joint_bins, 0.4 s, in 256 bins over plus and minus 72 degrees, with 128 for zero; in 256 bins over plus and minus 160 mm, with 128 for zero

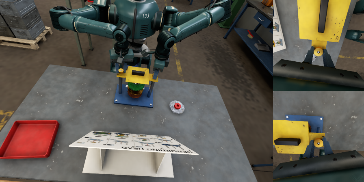R joints 102 22 -90 99 -78 93 -118, 421 -38 217, 0 0 -100, 28 -96 0, 28. L joints 132 34 -127 109 -60 71 142, 419 151 217, 0 0 -100, -99 12 0, 29. Torso joints 429. Base. Camera 949 25 713, -63 5 -78, -7 99 12

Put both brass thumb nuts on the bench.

127 128 129 127 128 129 117 100 129 128 127 128 129 127 138 101 128 128 128 128
